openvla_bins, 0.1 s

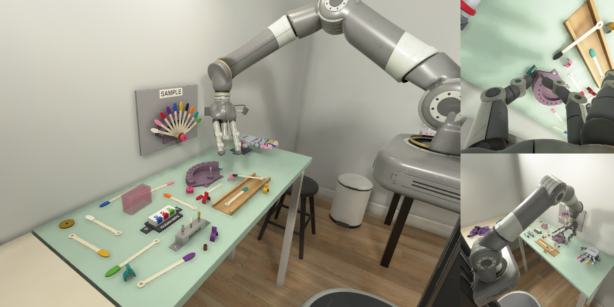R -32 -23 953, -1 97 24, 24 23 -94, 18, tips 0 -22 176, 30 124 157, 0 19 178, -30 124 157. Camera 423, 6 -93 -37

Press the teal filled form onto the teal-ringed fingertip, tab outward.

127 130 128 128 127 127 30 128 128 128 128 128 128 128 128 128 128 128 128
